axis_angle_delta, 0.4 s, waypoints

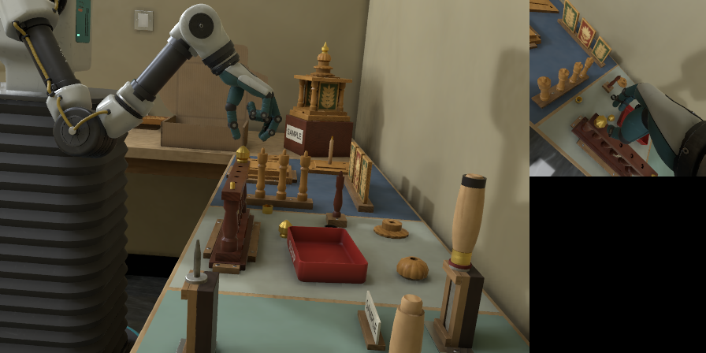R 511 -259 971, 1 0 -100, 97 25 1, 37, tips 15 20 124, 24 73 125, 6 73 125, -10 40 66, -22 39 59. Base. Camera 568 -1233 1117, -2 97 -23, 100 4 7

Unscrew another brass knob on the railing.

position: -1.3 0.8 0.5; rotation: -0.05 0.10 -0.99 4.3; gripper: 3.7; thumb: 0.0 0.0 0.0; index: 0.0 0.0 0.0; middle: 0.0 0.0 0.0; ring: 0.0 0.0 0.0; little: 0.0 0.0 0.0
base: 0.0 0.0 0.0
